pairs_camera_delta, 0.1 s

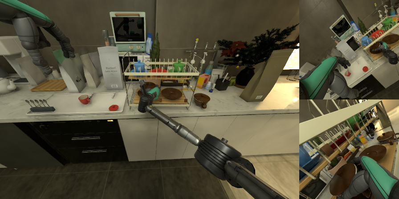R -2 -79 683, -34 -33 88, 93 -26 27, 93, tips 15 -14 122, 20 96 125, 4 92 127, -13 88 122, -28 88 109. L -247 -108 270, -1 70 72, 0 72 -70, 76, tips 15 -1 125, 24 -92 125, 7 -92 125, -10 -40 66, -21 -39 60. Base. Head 0 30. Camera 469, 0 -81 -59

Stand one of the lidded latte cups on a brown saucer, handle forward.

R: position x=+0 y=+3 z=+2 rotation rx=+0.0 ry=-0.1 rz=+0.0 grip=-15 thumb thumb_x=+2 thumb_y=+43 thumb_z=+5 index index_x=+0 index_y=-27 index_z=+0 middle middle_x=+1 middle_y=-22 middle_z=-3 ring ring_x=+0 ring_y=-5 ring_z=+0 little little_x=+0 little_y=+0 little_z=+0 | L: position x=+0 y=+0 z=-1 grip=+1 thumb thumb_x=+0 thumb_y=+1 thumb_z=+0 index index_x=+0 index_y=+0 index_z=+0 middle middle_x=+0 middle_y=+0 middle_z=+0 ring ring_x=+0 ring_y=+0 ring_z=-1 little little_x=+1 little_y=+0 little_z=-1 | base forward=+0 left=+0 turn_left=+0.0 | head pan=+0.1 tilt=+0.1
